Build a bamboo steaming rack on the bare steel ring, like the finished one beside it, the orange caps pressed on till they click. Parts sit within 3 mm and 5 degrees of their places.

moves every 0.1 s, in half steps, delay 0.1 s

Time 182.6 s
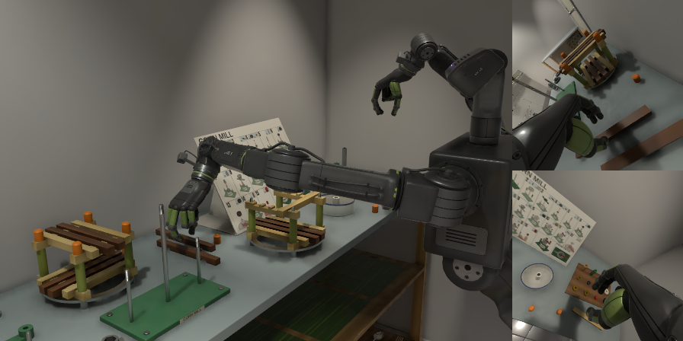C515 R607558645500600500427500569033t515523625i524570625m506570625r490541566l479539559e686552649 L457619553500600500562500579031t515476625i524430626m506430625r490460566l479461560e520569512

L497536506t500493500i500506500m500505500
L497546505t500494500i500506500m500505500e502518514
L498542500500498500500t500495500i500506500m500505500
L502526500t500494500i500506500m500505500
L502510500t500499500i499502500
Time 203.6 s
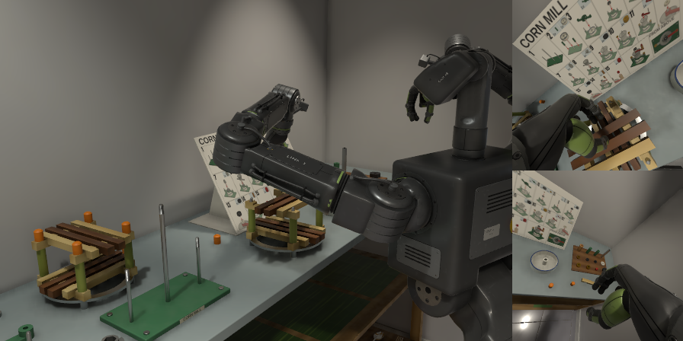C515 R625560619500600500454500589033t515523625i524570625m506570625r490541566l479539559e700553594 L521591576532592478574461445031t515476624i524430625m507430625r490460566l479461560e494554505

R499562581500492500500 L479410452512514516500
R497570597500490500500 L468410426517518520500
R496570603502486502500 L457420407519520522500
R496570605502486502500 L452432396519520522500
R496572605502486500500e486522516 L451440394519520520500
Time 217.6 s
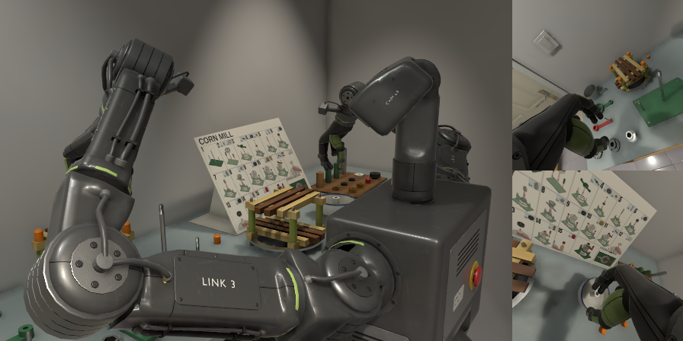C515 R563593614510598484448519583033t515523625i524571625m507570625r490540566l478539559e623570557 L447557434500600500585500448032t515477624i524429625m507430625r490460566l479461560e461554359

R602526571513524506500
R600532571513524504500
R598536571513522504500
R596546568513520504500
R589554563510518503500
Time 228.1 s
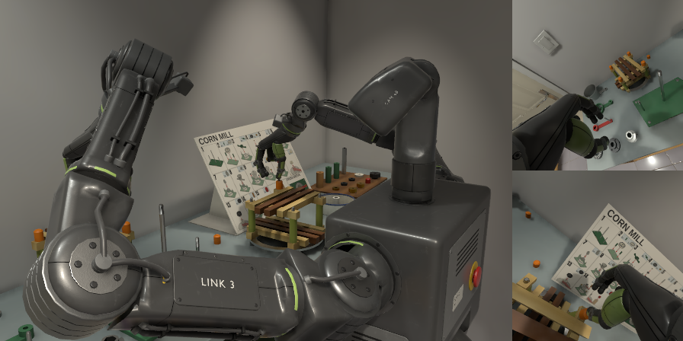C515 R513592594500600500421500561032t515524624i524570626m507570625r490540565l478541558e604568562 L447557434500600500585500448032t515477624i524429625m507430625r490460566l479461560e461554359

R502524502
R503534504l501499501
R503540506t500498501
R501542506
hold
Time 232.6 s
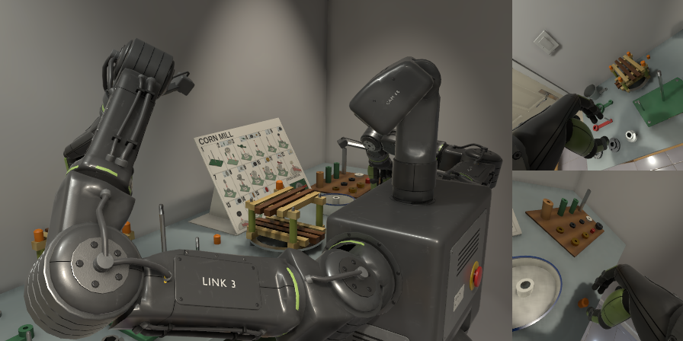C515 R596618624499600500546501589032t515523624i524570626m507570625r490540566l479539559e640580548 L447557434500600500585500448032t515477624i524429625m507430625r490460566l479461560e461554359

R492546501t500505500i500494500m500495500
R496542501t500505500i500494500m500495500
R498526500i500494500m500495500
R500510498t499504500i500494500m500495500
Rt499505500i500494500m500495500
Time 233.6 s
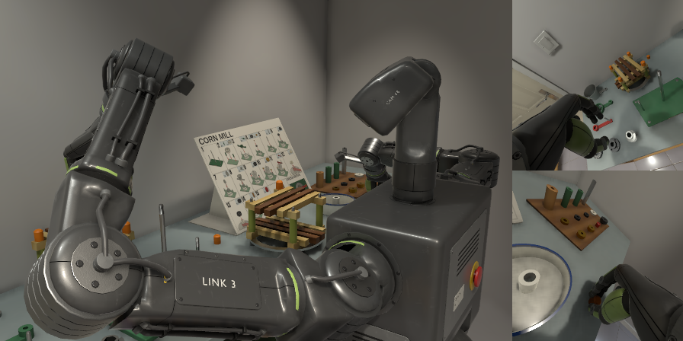C515 R595628624500600500547500588011t515531625i524553625m507561626r490540566l479539559e639580548 L447557434500600500585500448032t515477624i524429625m507430625r490460566l479461560e461554359

Rt501508498l501500497
Rt500507498r500500497l501500498
Rr500500497l500500498
Rr500500497l500500498
hold
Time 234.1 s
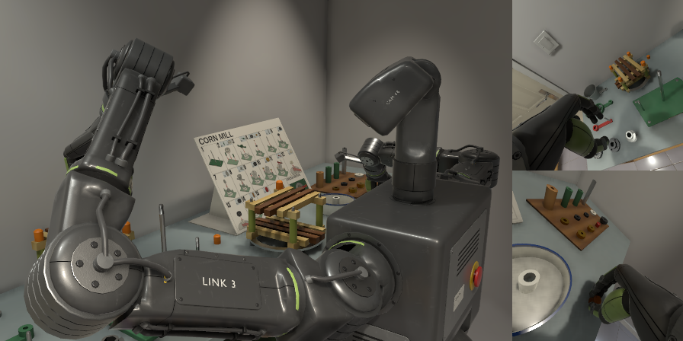C515 R595628624500600500547500588010t515532625i524553625m506561626r490540561l479540556e639580548 L447557434500600500585500448032t515477624i524429625m507430625r490460566l479461560e461554359

Rr500501497l500501498
hold
hold
hold
Rt499507498m500494498r499501499l500501499
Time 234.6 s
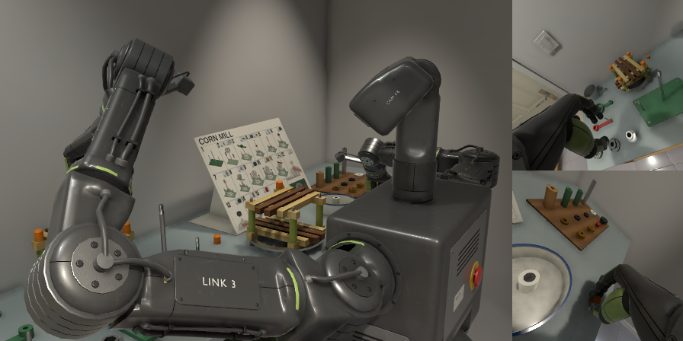C515 R595628624500600500547500588010t515532625i524553625m506561626r490541558l479541553e639580548 L447557434500600500585500448032t515477624i524429625m507430625r490460566l479461560e461554359

hold
hold
hold
hold
hold
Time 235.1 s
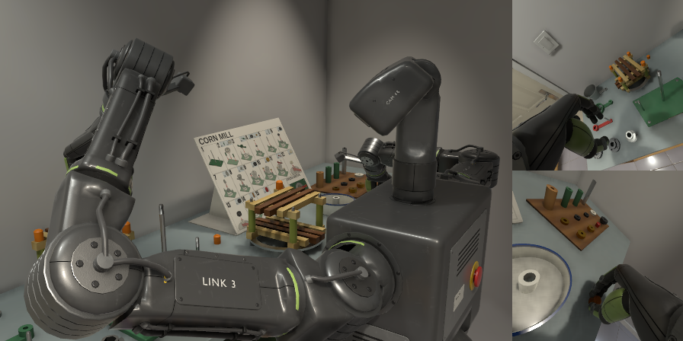C515 R595628624500600500547500588010t515532625i524553625m507561626r490542558l478542552e639580548 L447557434500600500585500448032t515477624i524429625m507430625r490460566l479461560e461554359

R498480498500498500500
R493456495500494500500
R479430479500484500500
R460416459500472500500i500499500m499494497
R441412437498460500500
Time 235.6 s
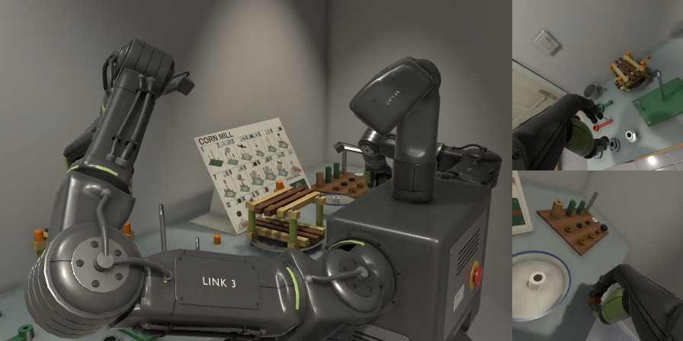C515 R592618621500600500539500592010t515532625i524553625m507561626r490542558l478542552e640580548 L447557434500600500585500448032t515477624i524429625m507430625r490460566l479461560e461554359

R427420421498454500500t500509498
R418430414500448500500t500510497i499498499m500493497r500501499l500500499
R413440411500444500500t500511497i499497499
R411446407498444500500r500501499
R410452405496444501500m500492497
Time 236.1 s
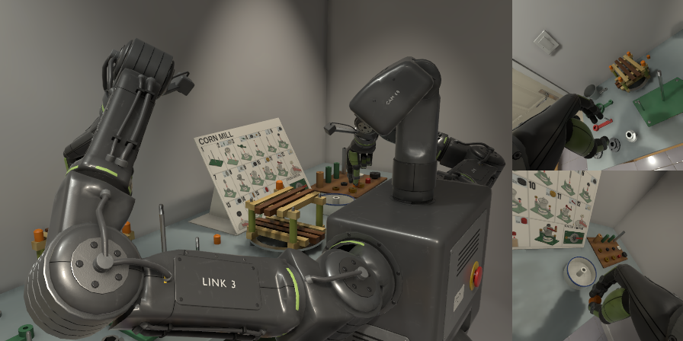C515 R572599600500600501495499600009t515533624i524553625m506561625r490543557l478542552e640579547 L447557434500600500585500448032t515477624i524429625m507430625r490460566l479461560e461554359

R410458405498446500500
R408466405498450502500
R415478413498460502500
R430488427498470500500e464480517
R453504450498480500500t499508498i500499500r500500499
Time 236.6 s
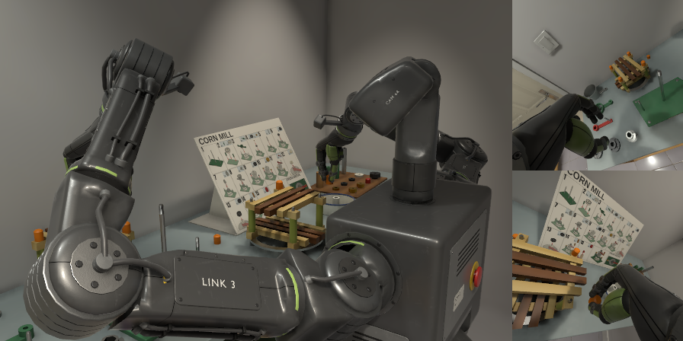C515 R549590576500600501453499588009t515533624i524553625m507561626r490543557l478542551e632576553 L447557434500600500585500448032t515477624i524429625m507430625r490460566l479461560e461554359

R472510470498488500500t499510497i499499499
R488512485t499509498
Rt499507498i500500499m499493497
R500500500500500502500r500500501
Ri500499500
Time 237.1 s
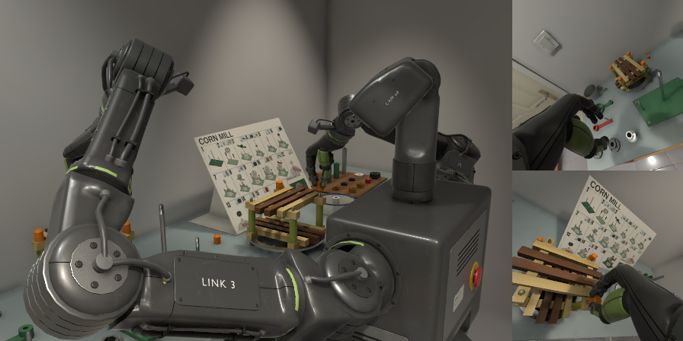C515 R544592570500600500447500585010t514532625i523554625m506561626r490543556l478542551e628574555 L447557434500600500585500448032t515477624i524429625m507430625r490460566l479461560e461554359

Rl501500501
hold
hold
hold
hold
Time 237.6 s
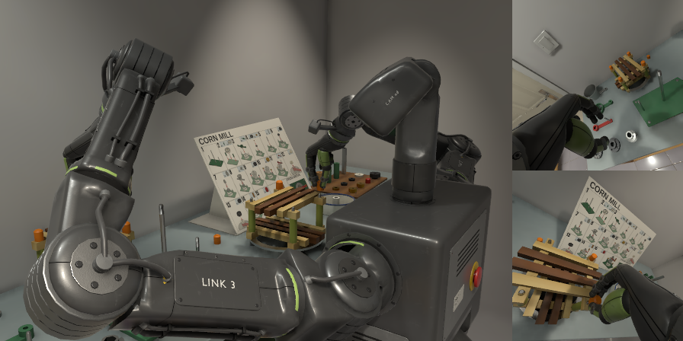C515 R544592570500600500447500584010t514532625i523553625m506560625r490543557l479542552e628574555 L447557434500600500585500448032t515477624i524429625m507430625r490460566l479461560e461554359

R502500500
hold
hold
R500498500
hold
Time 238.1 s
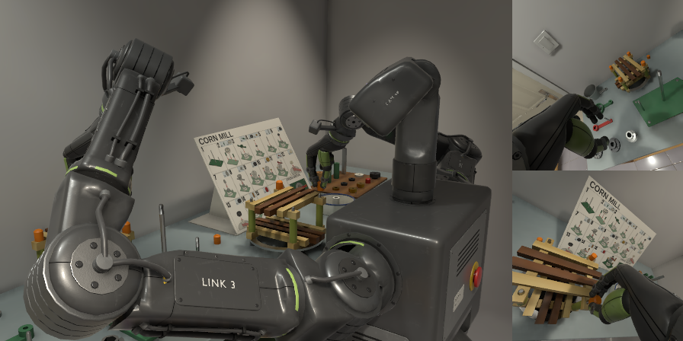C515 R544592570500600500447500585010t514532625i523553625m506560625r490543557l479542552e629574554 L447557434500600500585500448032t515477624i524429625m507430625r490460566l479461560e461554359

hold
R496502499502500502500
R494508497506500503500
R497510496
R500508498
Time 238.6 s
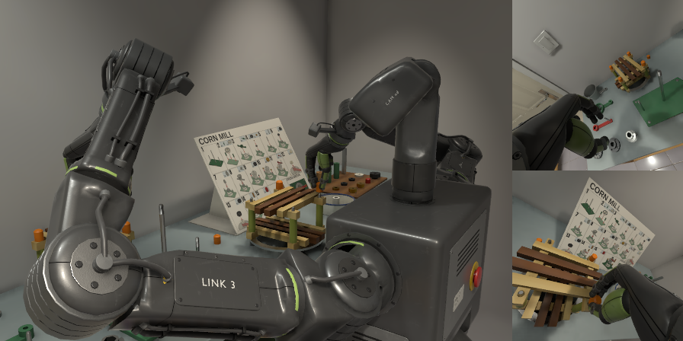C515 R544594570498600503447497584010t514532625i523553625m506560625r490543557l479542552e629575554 L447557434500600500585500448032t515477624i524429625m507430625r490460566l479461560e461554359

R501508504
R501510506
R502508502
R500506498
Rt499508498
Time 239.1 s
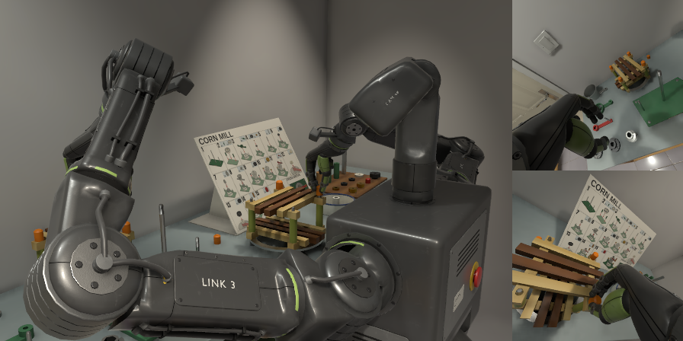C515 R544596570498600503447497585010t514532625i523553625m506560625r490543557l479542552e630575554 L447557434500600500585500448032t515477624i524429625m507430625r490460566l479461560e461554359

hold
hold
hold
hold
R500500500t499504499m500497499
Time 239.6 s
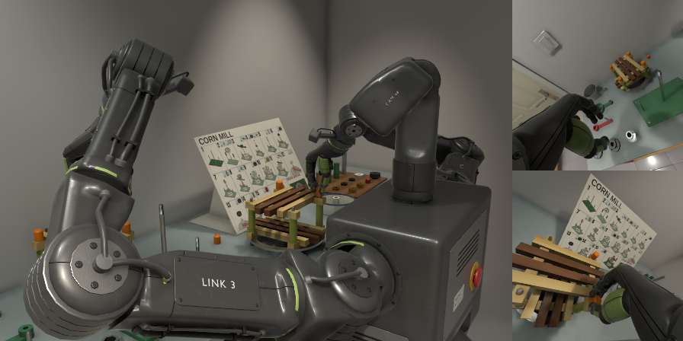C515 R544596570498600503447497585010t514532625i523553625m506560625r490543557l479542552e630575554 L447557434500600500585500448032t515477624i524429625m507430625r490460566l479461560e461554359

R500502500t500501500i500500501m500499500
Rt500498500i500502500m500502500
R500498498t500496500i500505500m500504500
R500488498t500490499i501516500m500511499r500500502l500499502
R500480500i500515500r500498503l500498504
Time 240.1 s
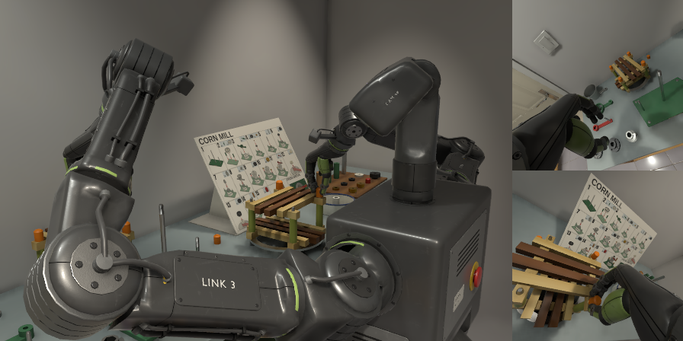C515 R544597570498600503447497585016t514529625i523556625m506564626r490543557l479542552e630576554 L447557434500600500585500448032t515477624i524429625m507430625r490460566l479461560e461554359

R497476506t501495500m500505500r500499503l500500503
R494480513496500499500t501500500r500497504l500500503
R489486524495500497500r500498504l500500503
R486494530l500500502
R489504522498500498500r500500502
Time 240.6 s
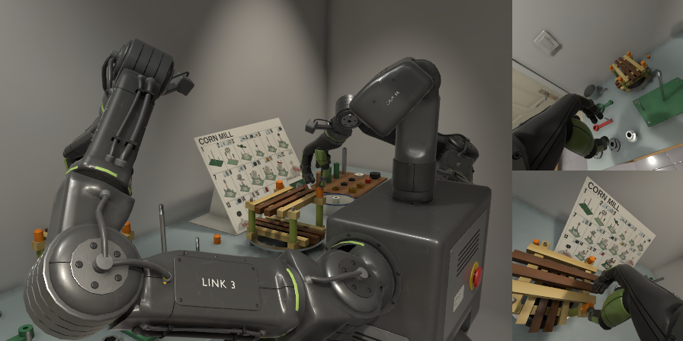C515 R542592574500600501447499585032t515523624i523570625m506571626r490539563l478540557e627574555 L447557434500600500585500448032t515477624i524429625m507430625r490460566l479461560e461554359

R495510509l501500501
R498518502r500501502
R500524502
R503534504l500499501
R503540506
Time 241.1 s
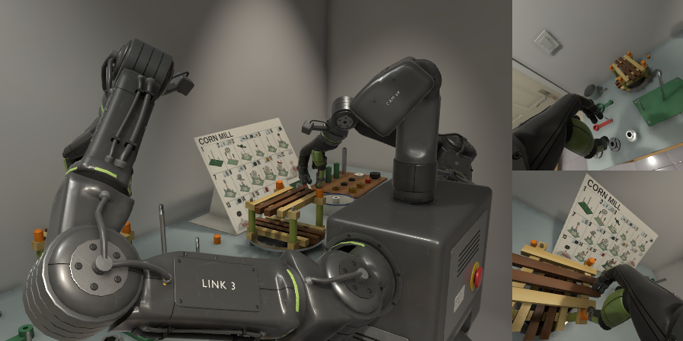C515 R541593576499600500446500584032t515524624i523570625m506571626r490540566l479540559e626574556 L447557433500600500585500448032t515477624i524429625m507430625r490460566l479461560e461554359

R503542506
Rt500499502
Rt500498502
hold
R503538506t500498502
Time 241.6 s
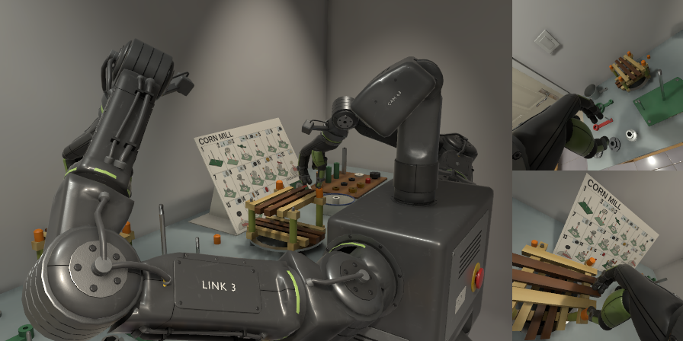C515 R541594576499600499446500584031t515524623i523570625m506571626r490540566l478539559e626574556 L447557433500600501585500448032t515477624i524429625m507430625r490460566l479461560e461554360

R503528506
R503514504t500498502
R504502501t500498502
R504492499
R504482497
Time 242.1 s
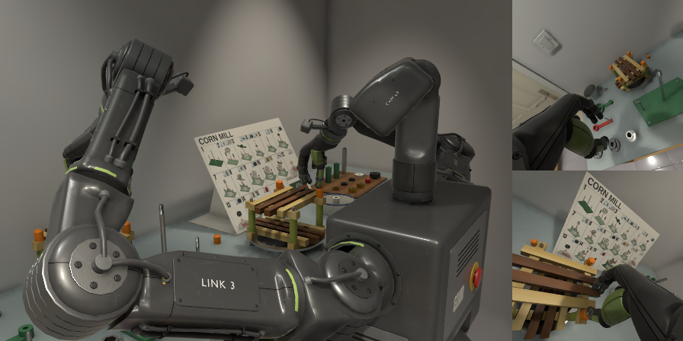C515 R541593576501600498447502585032t516523625i523570625m506571626r490540566l478539559e625574556 L447557434500600500585500448032t515477624i524429625m507430625r490460566l479461560e461554360

R500474498
R494468501502498502500t500501499
R485468506502494500500
R458478516500484500500
R429492524500474500500t500500499
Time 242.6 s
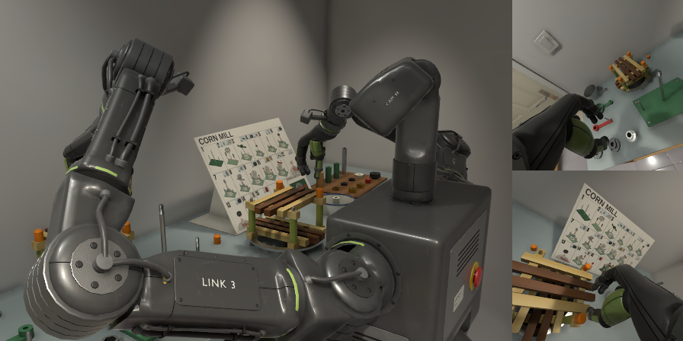C515 R539586577500600500444500583032t515523625i523570625m506571626r490540566l478539559e623572557 L447557434500600500585500448032t515477624i524429625m507430625r490460566l479461560e461554359

R401506530500460500500
R383516528500448500500e424488518
R373526519500440502500
R372534509500436502500
R378546492500434502500
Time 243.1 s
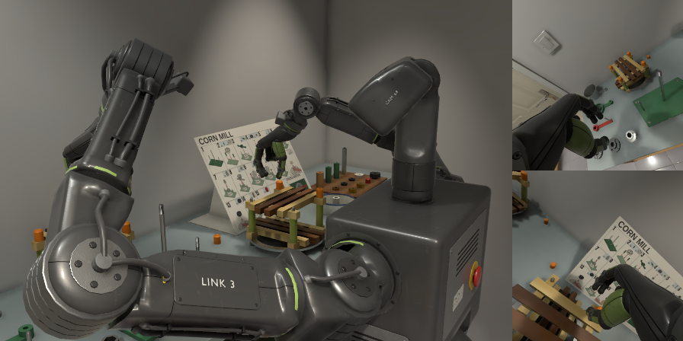C515 R510590583501600499414501551032t515523624i523570625m506571626r490540566l478539559e604569562 L447557434500600500585500448032t515477624i524429625m507430625r490460566l479461560e461554359

R384554475500432502500
R397566455500434502500
R412572443501440504500
R436572442500452502500e444534491
R457566449500464502500e461528493
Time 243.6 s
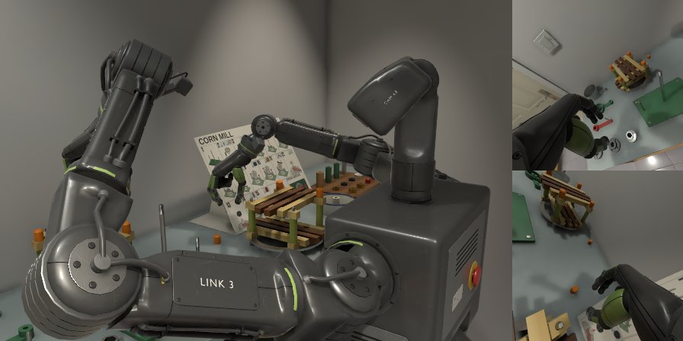C515 R482607574500600499400500495032t515523624i523570625m506571626r490540566l478539559e579576562 L447557434500600500585500448032t515477624i524429625m507430625r490460566l479461560e461554359

R473554465500476502500e475522495
R483536482500484502500e485516496
R493520495e492510497
Re496508499
hold
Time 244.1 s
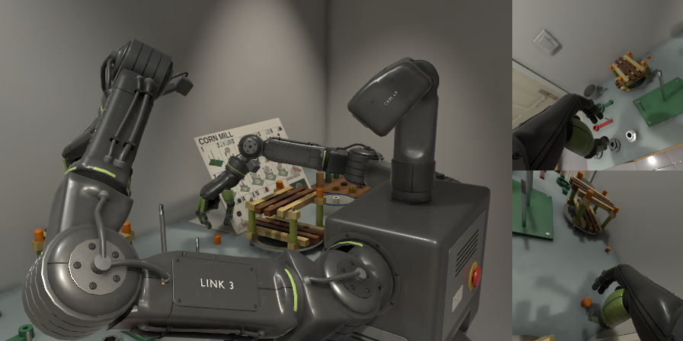C515 R476618568500600500402500478032t515523624i523570625m506571626r490540566l478539559e572581561 L447557434500600500585500448032t515477624i524429625m507430625r490460566l479461560e461554359

hold
hold
hold
hold
hold
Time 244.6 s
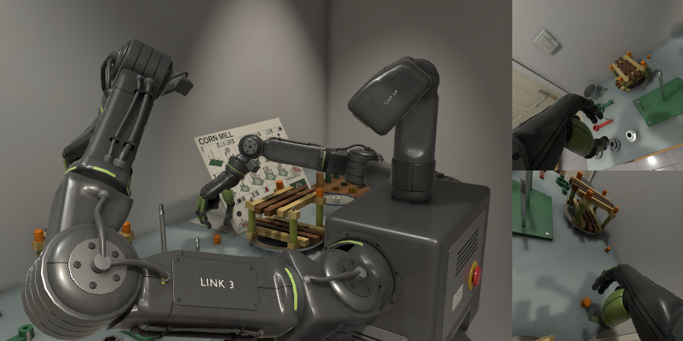C515 R476618568500600500402500479032t515523624i523570625m506571626r490540566l478539559e572581561 L447557434500600500585500448032t515477624i524429625m507430625r490460566l479461560e461554359

R504496499
hold
hold
hold
R500518498t500504500i500496500m500495500
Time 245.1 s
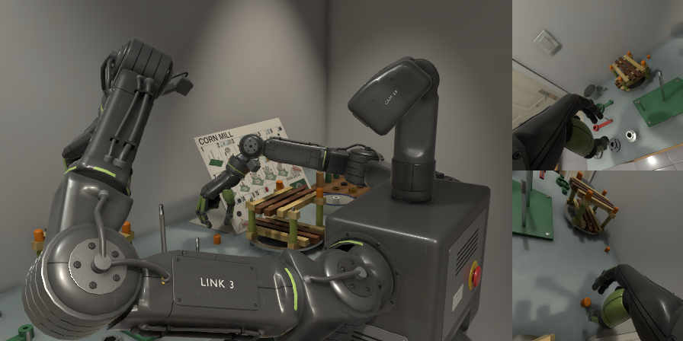C515 R476618568500600500402500479032t515523624i523570625m506571626r490540566l478539559e572581561 L447557434500600500585500448032t515477624i524429625m507430625r490460566l479461560e461554359

R496538499
R498548500t500504500i500496500m501494500
R500544500t500504500i500496500m501494500
R502528500t500504500i500496500m500494500
R502512500t500504500i500496500m500494499
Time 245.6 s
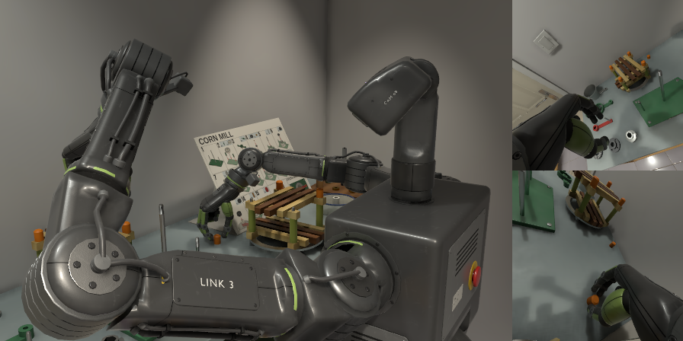C515 R475628568500600500402500479020t515528624i523564625m507563626r490540566l478539559e572586561 L447557434500600500585500448032t515477624i524429625m507430625r490460566l479461560e461554359

Rt500504500i500496500m500494499
Rt499499500i500496500m500499500
Ri500496500
Ri500495500
Ri500495500
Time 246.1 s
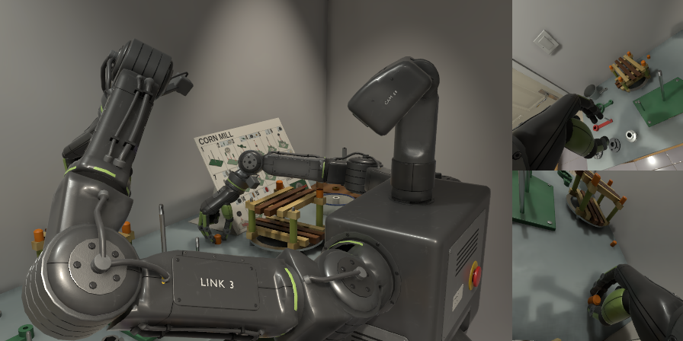C515 R475628568500600500402500479015t515529624i523558625m506560626r490540566l478539559e572587561 L447557434500600500585500448032t515477624i524429625m507430625r490460566l479461560e461554359

Ri500495500
Ri500495500
Rt501506499i500499499m500497499
Rt501507499r500500497l501500498
Rt501508499i499499499m500497499
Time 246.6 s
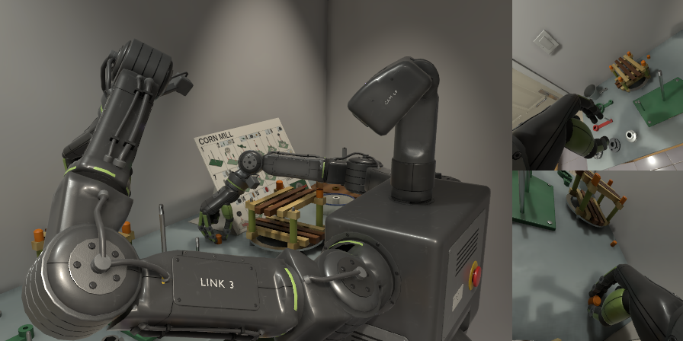C515 R475628568500600500402500479013t515529624i524554626m506559625r490540566l478539559e572587561 L447557434500600500585500448032t515477624i524429625m507430625r490460566l479461560e461554359

Ri499497499m500496499r500500497l501500497
Rt501507498i499496498r500500497
Rm499495498r500500497l500500498
Rt501508498i499496499r500500497l500500498
Rl500500498
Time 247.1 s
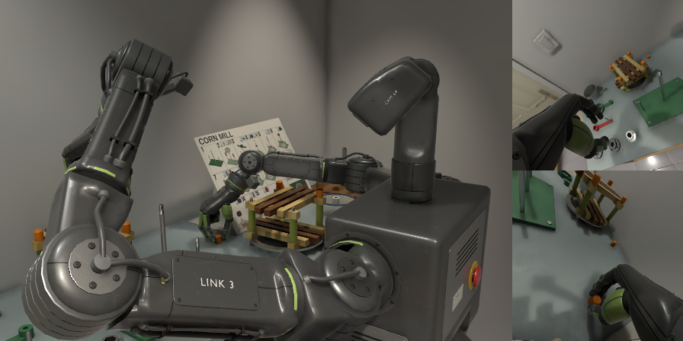C515 R475628568500600500402500479012t515530624i524555625m506559626r490540561l479540555e572587561 L447557434500600500585500448032t515477624i524429625m507430625r490460566l479461560e461554359

hold
Rr500501498l500501498
hold
hold
R502480498t500508498r499501499l500501499
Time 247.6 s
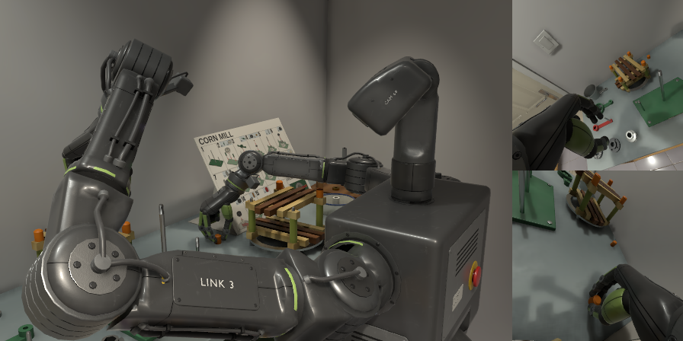C515 R475628568500600500402500479011t515530624i524554626m506558626r490541558l479541553e572587561 L447557434500600500585500448032t515477624i524429625m507430625r490460566l479461560e461554359

R502458498
R504428497e498462502
R510406497500502500500
R527392488500506500500
R545388478500508500500
